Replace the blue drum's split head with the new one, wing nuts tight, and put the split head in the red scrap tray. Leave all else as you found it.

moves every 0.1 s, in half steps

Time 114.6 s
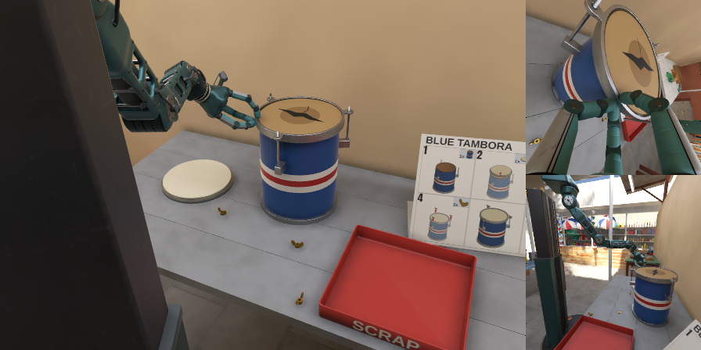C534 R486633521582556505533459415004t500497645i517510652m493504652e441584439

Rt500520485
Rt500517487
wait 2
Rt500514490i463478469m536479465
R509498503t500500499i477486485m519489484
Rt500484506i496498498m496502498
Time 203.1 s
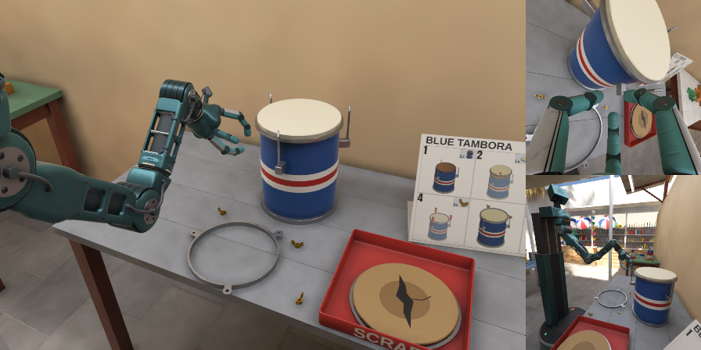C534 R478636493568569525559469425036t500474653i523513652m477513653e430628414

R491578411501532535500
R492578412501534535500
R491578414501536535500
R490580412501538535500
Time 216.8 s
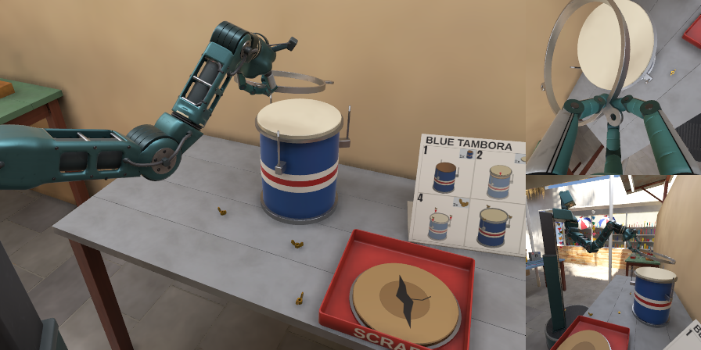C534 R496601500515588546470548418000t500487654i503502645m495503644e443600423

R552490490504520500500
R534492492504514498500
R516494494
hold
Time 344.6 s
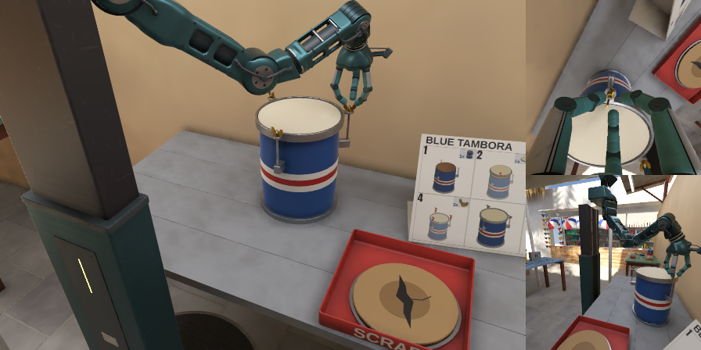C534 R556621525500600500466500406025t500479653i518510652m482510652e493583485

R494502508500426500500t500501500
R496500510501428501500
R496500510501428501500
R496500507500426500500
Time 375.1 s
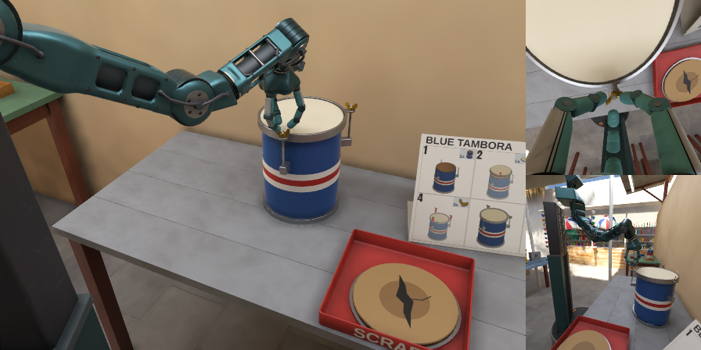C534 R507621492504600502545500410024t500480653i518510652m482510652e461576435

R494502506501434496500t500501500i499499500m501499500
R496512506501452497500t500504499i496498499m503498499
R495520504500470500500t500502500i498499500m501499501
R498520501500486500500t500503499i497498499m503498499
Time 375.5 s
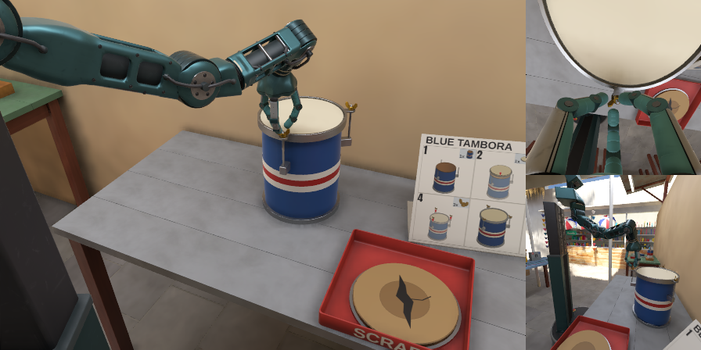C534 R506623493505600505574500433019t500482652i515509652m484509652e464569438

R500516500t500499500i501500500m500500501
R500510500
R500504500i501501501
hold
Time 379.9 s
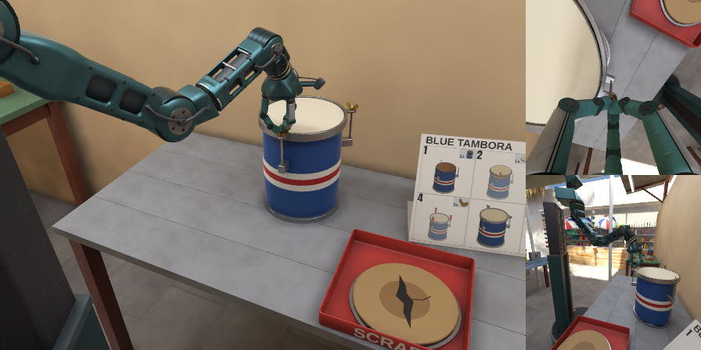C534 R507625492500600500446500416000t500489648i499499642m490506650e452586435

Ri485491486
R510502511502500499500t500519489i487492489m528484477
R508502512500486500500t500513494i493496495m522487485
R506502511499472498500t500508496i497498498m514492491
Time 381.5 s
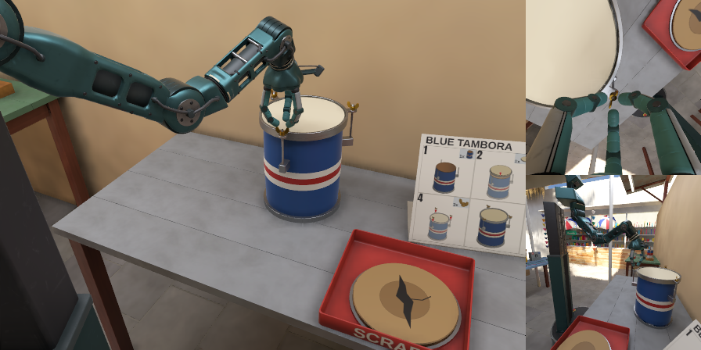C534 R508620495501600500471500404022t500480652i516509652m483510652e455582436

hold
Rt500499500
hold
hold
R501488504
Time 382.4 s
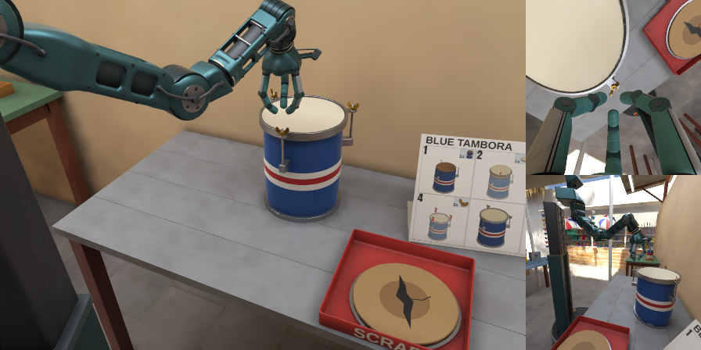C534 R507610495500600497486497401024t500480652i517510652m483510652e458576439

R489448499492464501500t500501500i499500500m501500500
R491462499494470502500t500504499i495497498m505497498
R493474498496480501500t500499501i502501501m498501501
R497486499498490501500t500499501
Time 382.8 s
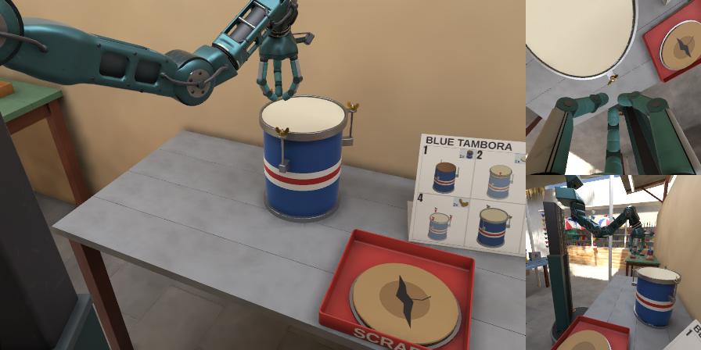C534 R506603495501600493505493400017t500482652i514508651m486508651e461570441

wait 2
R500500500500500500500
hold
B507500499
B519500499
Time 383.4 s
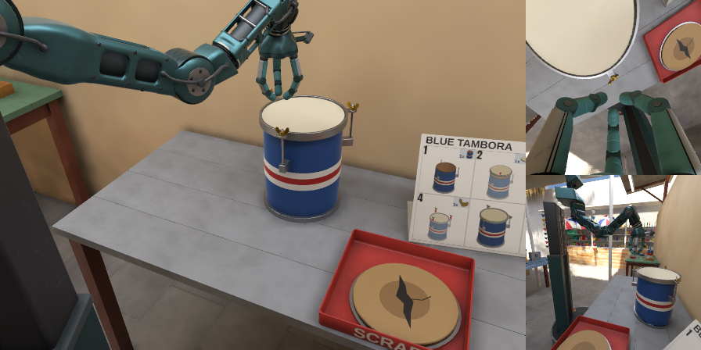C534 R506602495501600493506493400022t500481653i517510652m483510652e461569442

B532500497
B543500496
B553500495
B560500495
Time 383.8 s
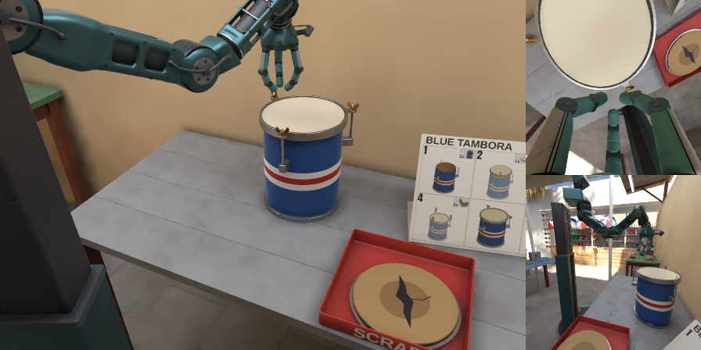C534 R507602509501600493505493400023t500481653i517510652m483510652e462570459

B564500495
B564500495
B561500495
B557500495
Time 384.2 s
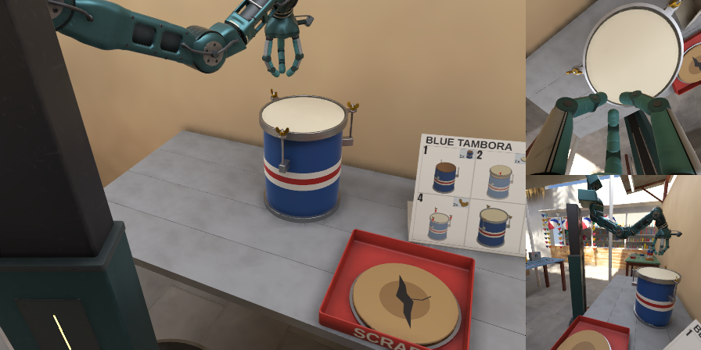C534 R509602538501600493504493400023t500481653i517510652m483510652e464569485

B549500495
B538500496
B526500497
B513500499
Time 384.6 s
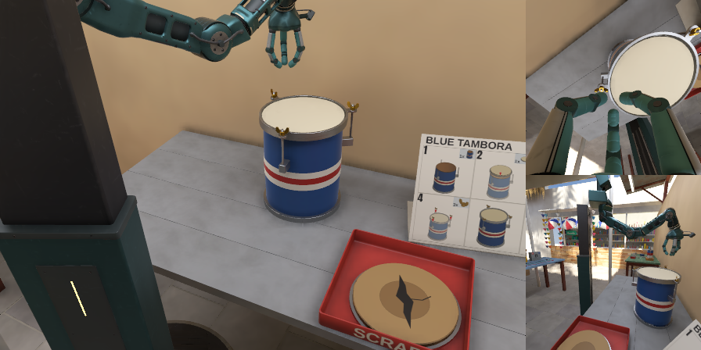C534 R512603555500600492503492400023t500481653i517510652m483510652e465569502

hold
hold
hold
hold
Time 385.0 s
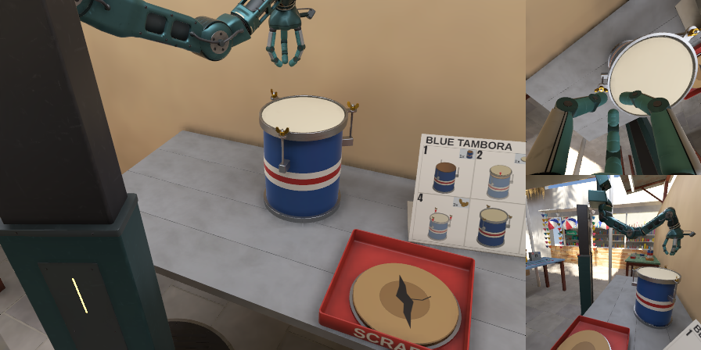C534 R512602554501600493502493400023t500481653i517510652m483510652e465569503

hold
hold
hold
hold
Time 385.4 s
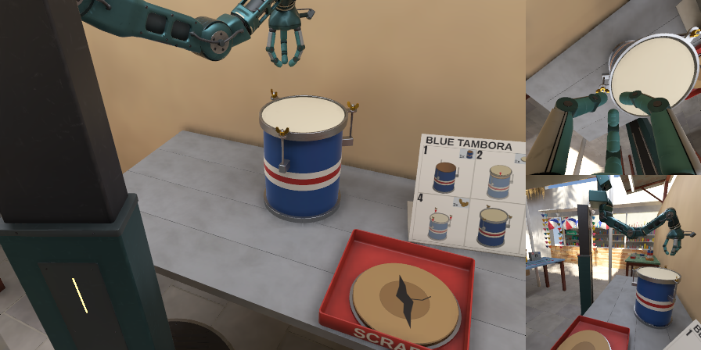C534 R512602555500600493503493400023t500481653i517510652m483510652e465569503

hold
R496508499500490500500
R492520501498476501500
R487532499498462501500
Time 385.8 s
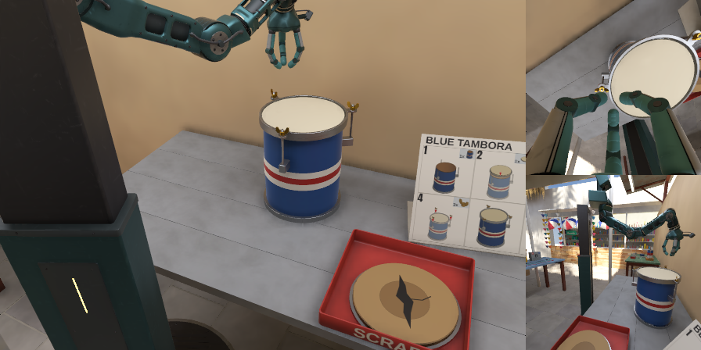C534 R511604555501600492511492401023t500481653i517510652m483510652e465570503

R485536499499452503500
R481538501501450504500
R480536503506450504500
R478534504508454504500
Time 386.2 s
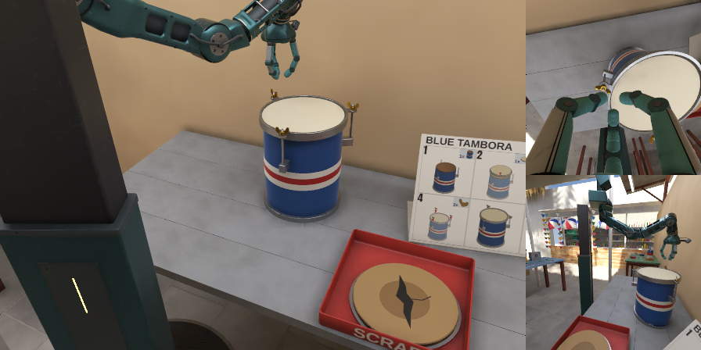C534 R507612555502600494545494411023t500481653i517510652m483510652e465571502

R481528505508460504500
R483520506508470504500
R489512504506480504500
R494506502503490503500
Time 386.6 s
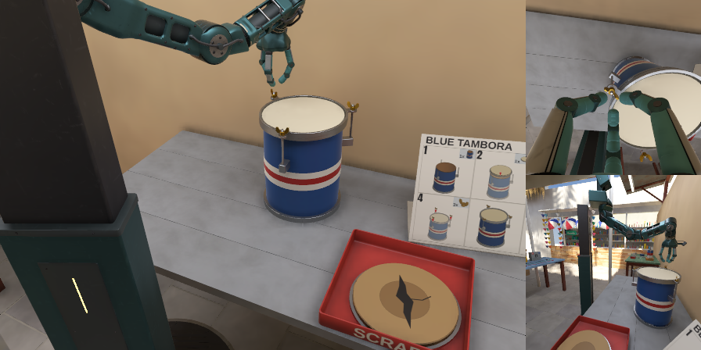C534 R504616556501600499564499423023t500481653i517510652m483510652e465571502

R498502501
hold
hold
hold
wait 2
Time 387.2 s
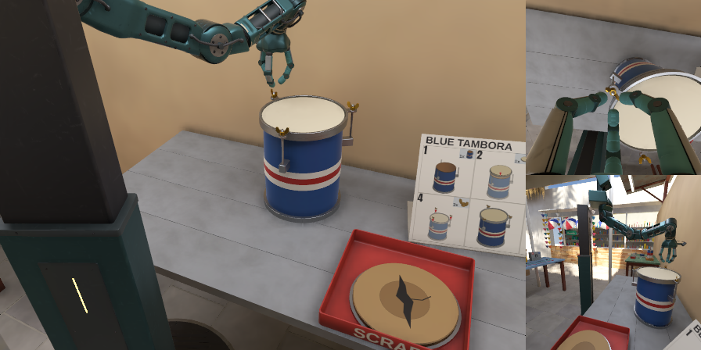C534 R503617556500600500566500425023t500481653i517510652m483510652e465571502

R497510492499490498500
R495524487499480498500t500501500
R496534489500482500500i499500500m501500500
R497536492500488500500i501500500
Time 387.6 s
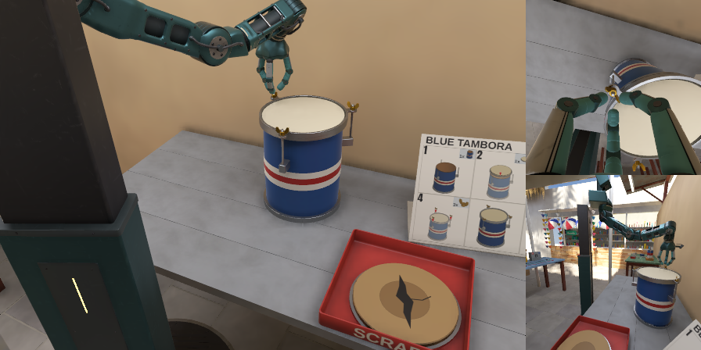C534 R503622554500600500574500433022t500481653i517510652m483510652e464572501

R499528496i499499500
R499518498
hold
R500502500
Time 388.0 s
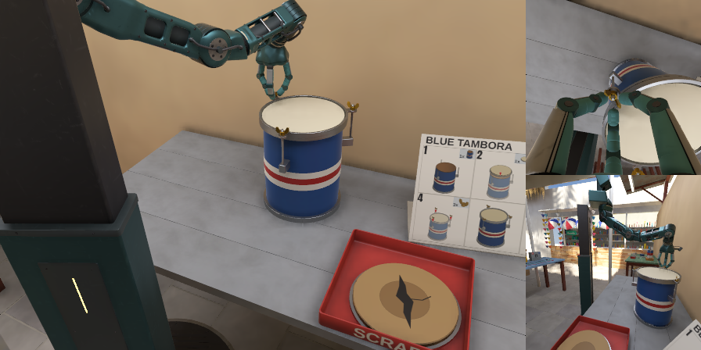C534 R503626554500600500575499434021t500481653i516509652m484509652e464573501

hold
hold
R498500501502512499500t500503500i498499500m502499500
R499500503502526499500t500504498i496498498m504498498
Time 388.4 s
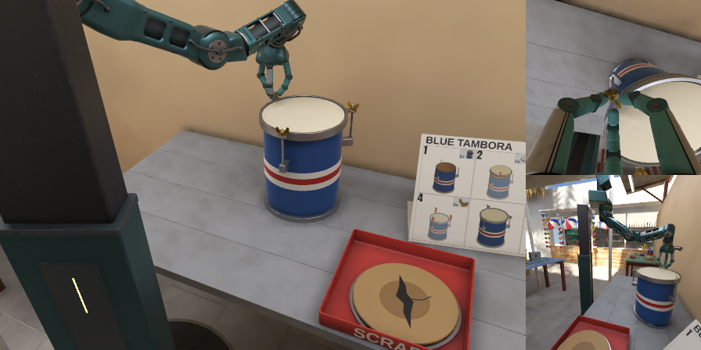C534 R502626554501600500571500429018t500483653i515509652m485509652e464574501

R496500501500532500500t500513494i485491492m516491492
R496498501500532500500t500501500i499500500m501500500
R498500501500532500500t500503499i495497498m503498499
R498500501500532500500t500502500i494496497m501500500
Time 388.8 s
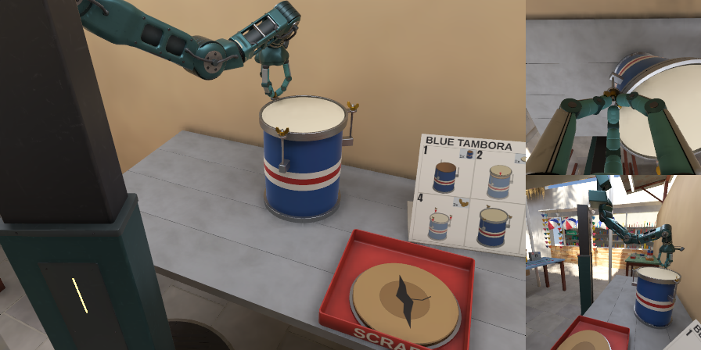C534 R502625554500600500552500415008t500488650i512507651m491505650e461579498

R498500501500532500500t500504499i492495496m505497498
R499502503500532500500t500505498i491495495m505497497
R499502503500532500500t500505498i490494495m504498498
R498500501500532500500t500504499i492495496m502499499
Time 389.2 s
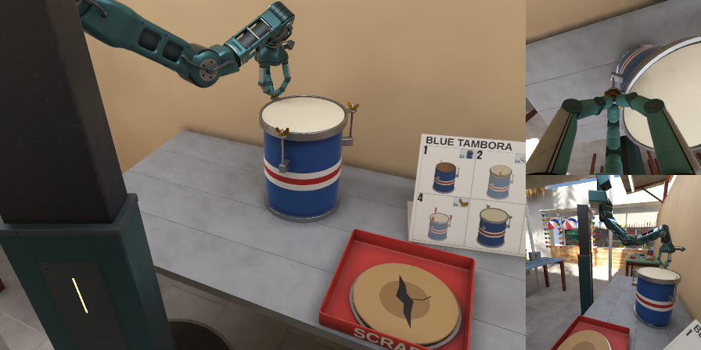C534 R502625555500600500530500405003t500490650i511507651m495503648e458583497

R498500501500530500500t500503499
R498502501500530500500t500501500i494497498m499500501
R498502501500532500500i495498498m498501501
R499502503500532500500t500499500i496498498m497502501
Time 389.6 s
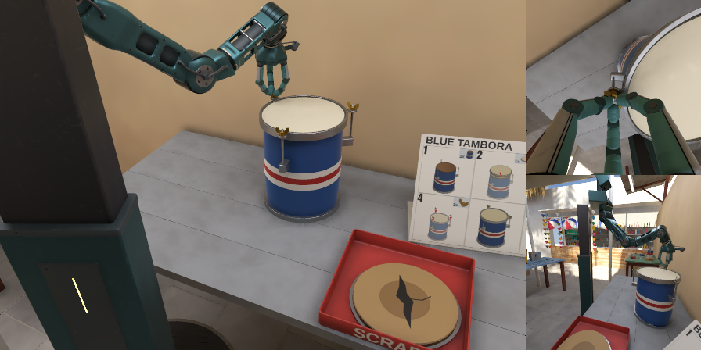C534 R501625555500600501508501400005t500490651i512507652m493504649e455587496

R499502503500532500500i496498498m497502501
R499502503500532500500t500498501i497499499m497502502
R499502503500532500500i498499499
R499502503499532498500i497499499
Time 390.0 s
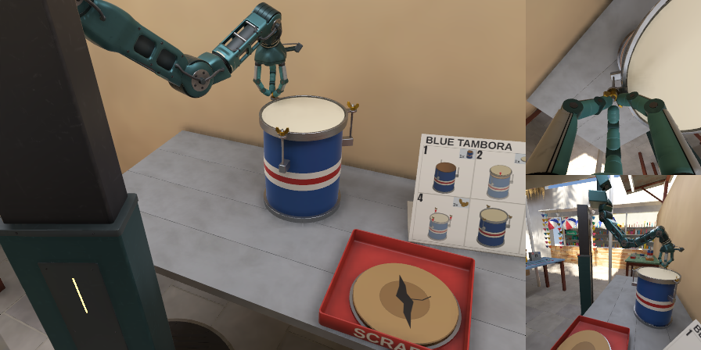C534 R501625555500600501484501401008t500490651i513508652m490506651e452589496

R501502502499532498500i497499499
R501502502500532500500t500497502i497499499m499501501
R501502502500532500500i497499499
R501502502500532500500i497499499m498501501
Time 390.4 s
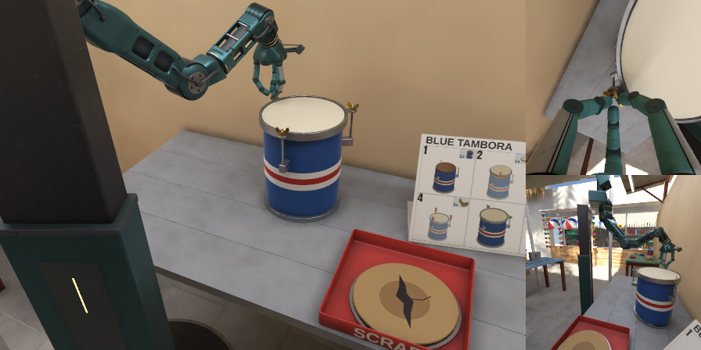C534 R501625556501600501461501408010t500490651i514508653m489506652e450591496

R501502504500532500500t500496501i497499499
R503502501498530501500t500497501i498499499
R503502501498520501500
hold
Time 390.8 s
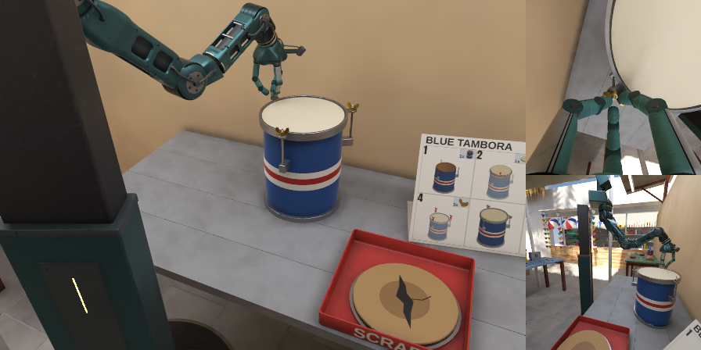C534 R501625556500600500446500416012t500490651i516509653m488507652e448591497

hold
hold
R502502499500492500500t500496501m499501500
R501502497500484500500t500495501i498499499m498501500
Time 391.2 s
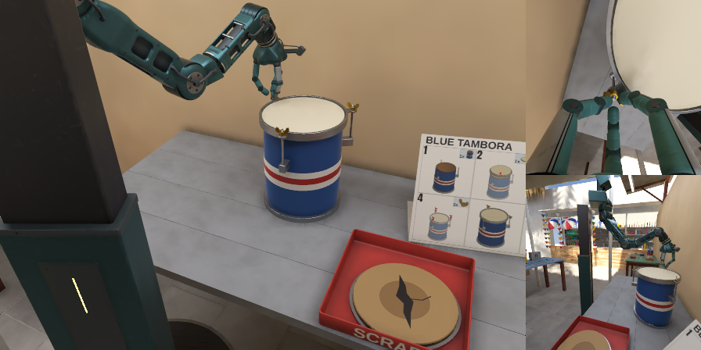C534 R501625556500600500449500414012t500489651i516509653m488507652e448591497

R499500498500482500500t500491501i501501499m495503500
R499498498500482500500t500493502i500500499m497502501
R500490500t500491502i503502500m495503501
R498480501t500493501m497502500
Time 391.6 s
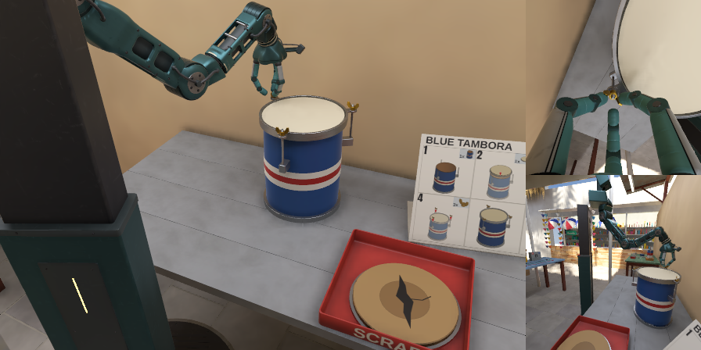C534 R501624556500600500458500409023t500480653i517510652m483510653e449591497

R498476501
R497478499t500499500
R499486498t500502500
hold
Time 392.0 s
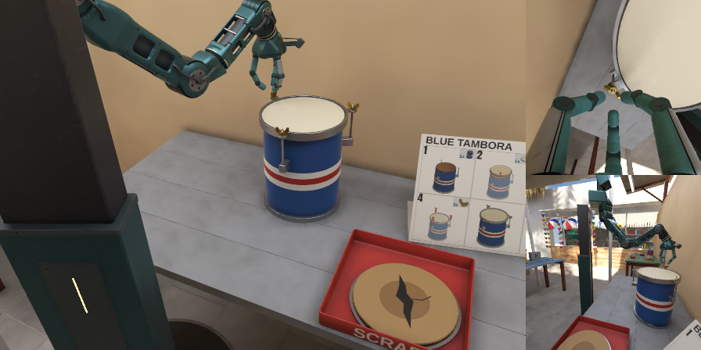C534 R500620556501600500458500409027t500477653i519511653m482511652e450590497

hold
hold
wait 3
R503500501500484500500
R505500502500468500500
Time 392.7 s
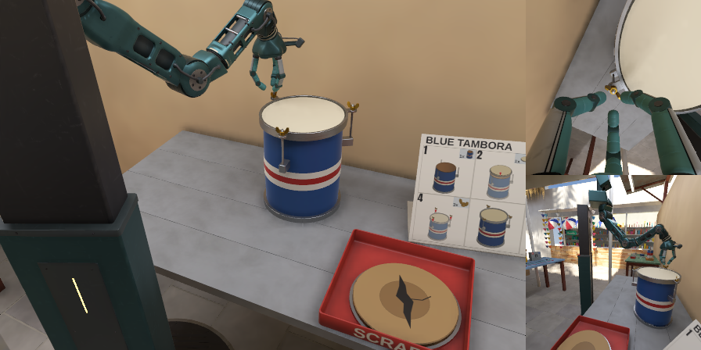C534 R501620556500600500465500406026t500479653i519511653m482511652e450590497

R507500502500450500500
R509500501500436500500
R511502500500430500500
R510502503501428502500i499499500
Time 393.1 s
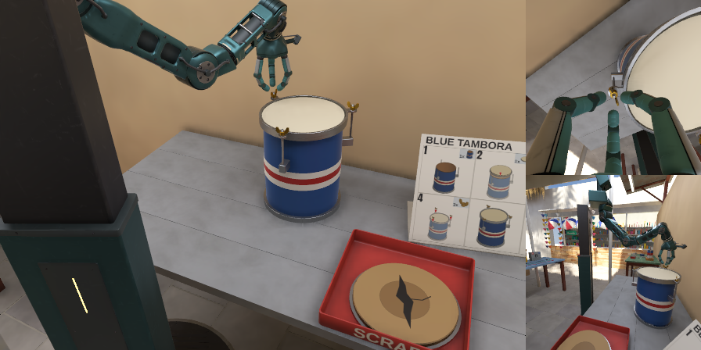C534 R502621556500600500511500401026t500479653i519511653m482511652e456585498

R510502503501428502500t500504499i495497498m504498499
R510500503500428500500t500501500i499499500m501499500
R510500503500430500500
R510502503500434500500t500500501i501500501m500500501
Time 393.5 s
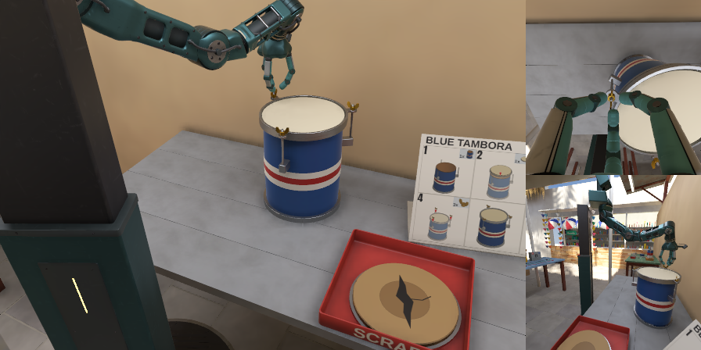C534 R504621557500600500559500420023t500480652i517510652m483510652e463574501

R507510502502452499500t500503499i496498498m503498499
R504518500500472500500t500502500i499499500m501499500
R502522499500488500500
R500518500500496500500
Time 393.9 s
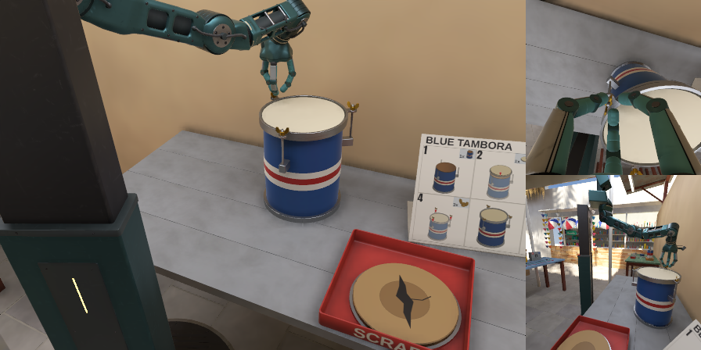C534 R505624557500600500573500432019t500482652i515509652m484509652e467566503

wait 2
R500500500
hold
R500500500500502500500t500503500i497499500m502499500
R499500498500514500500t500504499i496497498m504498499
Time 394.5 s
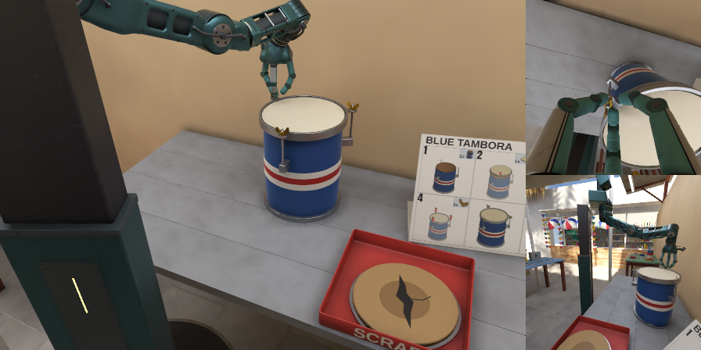C534 R505626557500600500573500432019t500483653i515509653m484509652e467566503

R499500498500526500500t500512495i485492492m514492493
R499500496500532500500t500502499i498499499m501499499
R499500498500532500500t500508497i493496497m507496496
R499500498500532500500t500512494i492496496m512493493
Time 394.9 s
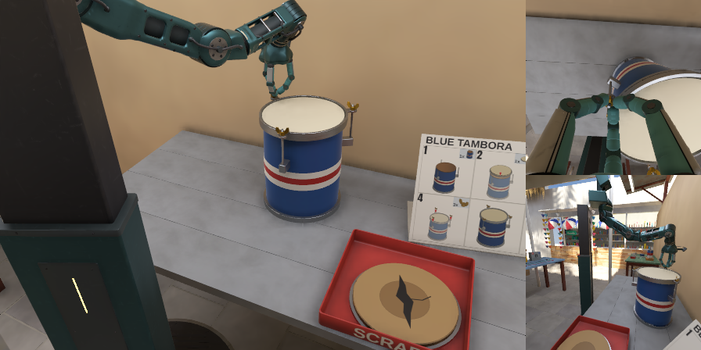C534 R505625556500600500557500418009t500484652i508504649m489506650e464573501

R501500497500532500500m511494494
R502500499500532500500t500512494i495497497m510494495
R500500500502532499500t500510495i500500501m507495496
R499500498502532499500t500509496i502501502m506496497
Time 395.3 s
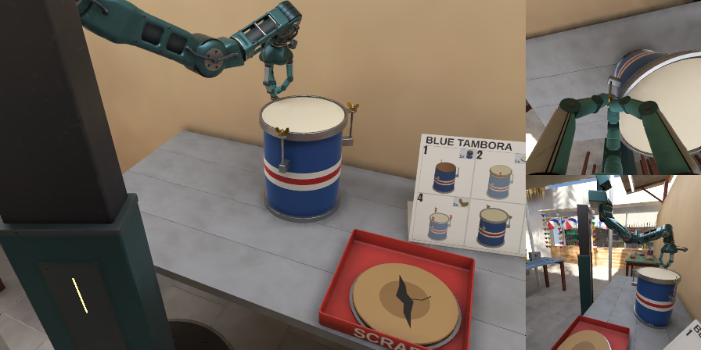C534 R505625556499600500540500408003t500485652i501501646m489506651e461579499

R500502500500532500500t500508497i504502502m504497498
R500502500500532500500t500507497i504503502m502498499
R501502497499532498500t500506497i505503502m501499499
R499502498499534498500t500505497i505503502m499500500
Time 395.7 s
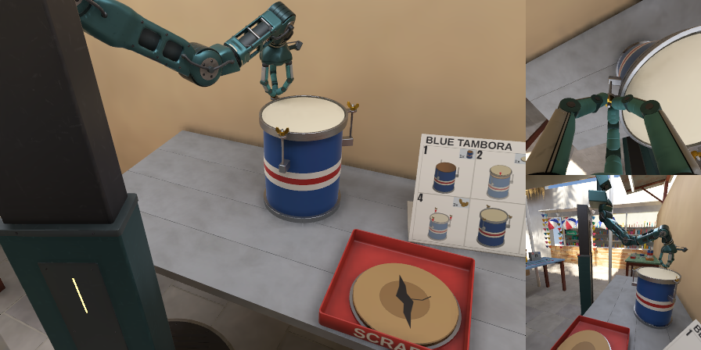C534 R505625555500600500515500401008t500483653i506503649m489506651e458583497

R500502500500534500500t500506498m498500501
R500502500500532500500t500508497i499500500m501498500
R500502500500532500500t500511495i494497497m507496496
R500502500500534500500t500513494i492496496m508495495
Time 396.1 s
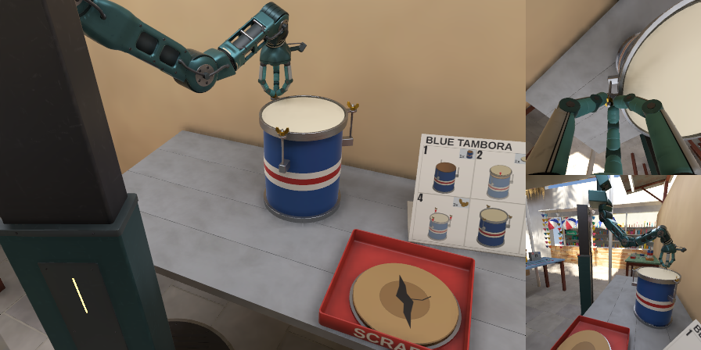C534 R504625555500600500491500400009t500482653i507504649m490506651e455587496

R500502500500534500500t500512495i496497498m507496496
R503502501499534498500t500511496i499500500m505497498
R501502502499534498500t500510496i501501501m504498498
R500502500500534500500t500509496i502501501m503498498
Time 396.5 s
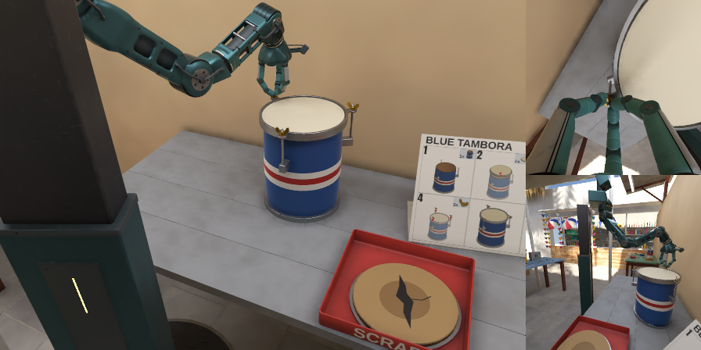C534 R504625554500600500471500404006t500482654i504502648m490506651e452589496

R501502502500532500500t500508497i504502502m501499500
R503502501500524500500t500507497i504503502m499500500
R503502501500518500500t500507497i504502502m498501500
R503502503500514500500t500506497
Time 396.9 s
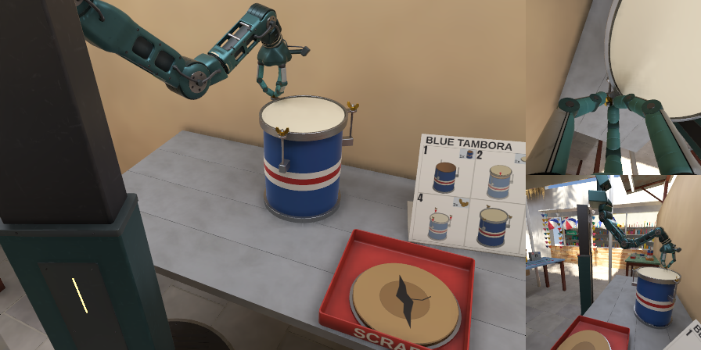C534 R504625554500600500452500412010t500481654i508505650m490506650e450591496

R503502503500514500500t500508497m499501500
R503502503500514500500t500510496i497498499m502499499
R503502501500512500500t500514494i493496496m506496497
Rt500515494i492495495m508496496
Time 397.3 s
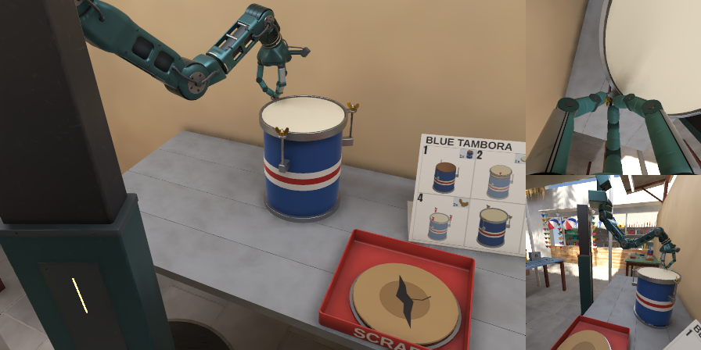C534 R503625554500600501446501416009t500480654i507504649m491505650e450591496

R503502503498506501500m507496496
R505502502498504501500t500514494i498499498m506497496
Rt500513495i499500500m505497497
R505502502499500498500t500509496m503498498
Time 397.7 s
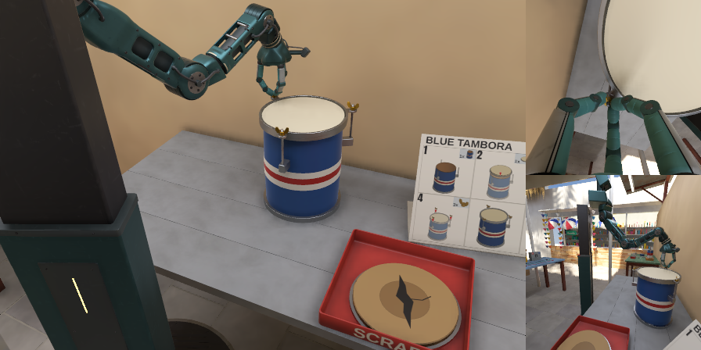C534 R503625554500600501445500417007t500481654i504502647m491505650e450591496

R505502502497488499500t500503499m501499499
R507502502498474501500t500499500i500500499m499500500
R506502500498466501500t500498500i501501500
R506498498500466500500t500499500i500500499
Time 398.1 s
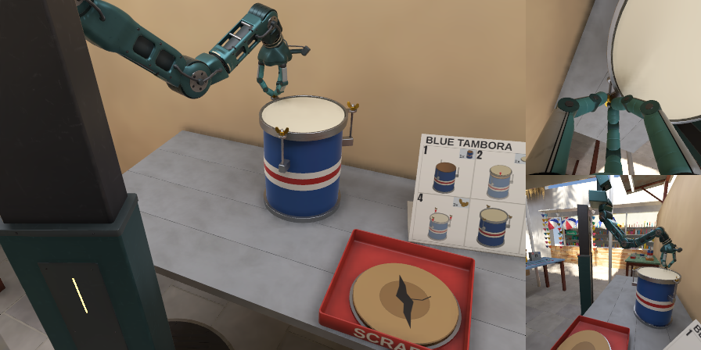C534 R504625555500600500459500409009t500480654i505503648m489506651e451590496

R504490499500478500500t500499500i501500500
R501480497t500496500i503502500m498501499
R500476500500498500500i504502501m497502500
R500478500t500499499i509505503m495503501
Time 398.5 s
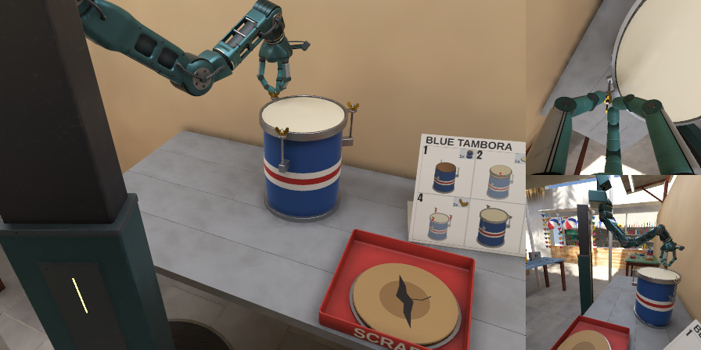C534 R505622554500600500469500405014t500477654i507504648m488507650e453588496

Ri509505504m495503502
R500496500t500502499i508505503
Ri505503502m497502501
Ri503502502
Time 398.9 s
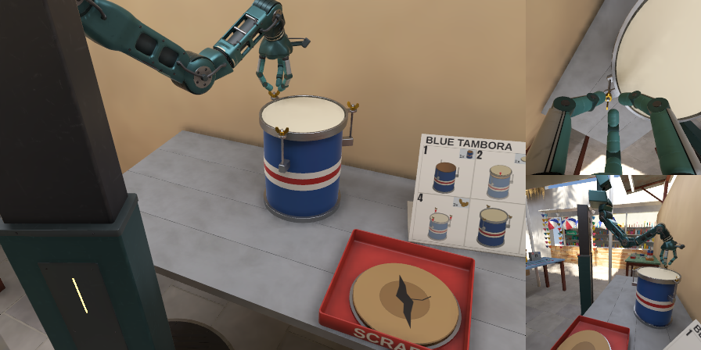C534 R505620554500600500469500405023t500478653i515509651m483510652e454588497

Ri502501501
hold
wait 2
R498500501500486500500
R497500503500468500500t500501500i499500500
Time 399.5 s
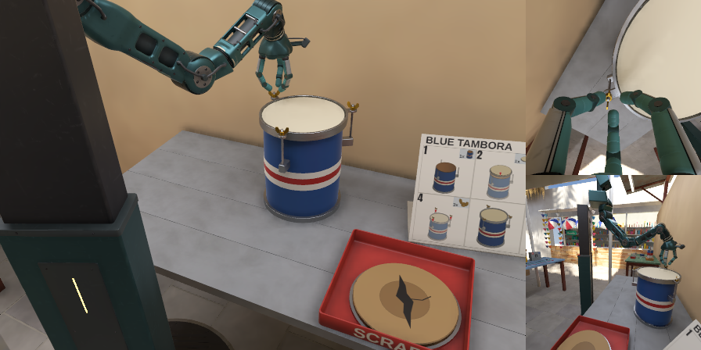C534 R505620554500600500470500405026t500478653i518510652m482510652e454587497

R496500506500450500500i501500500
R496500506500436500500
R494502507500430500500
R494500507501428502500
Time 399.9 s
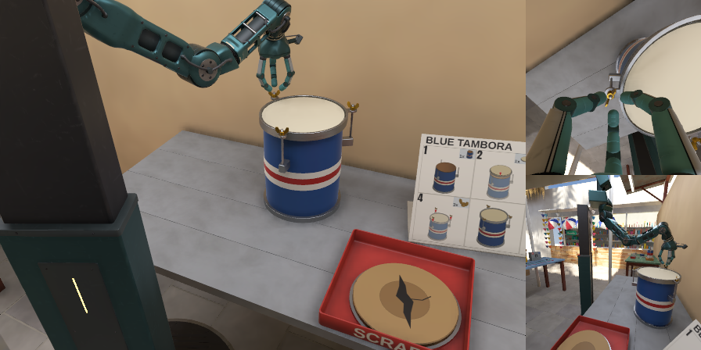C534 R504621556500600500516500401026t500479652i518511652m482510652e458583498

R494500507501428502500t500501500i499500500m501500500
R494500507502430499500
R492502507500430500500
R492504507500432500500t500501500i498499500m501499500
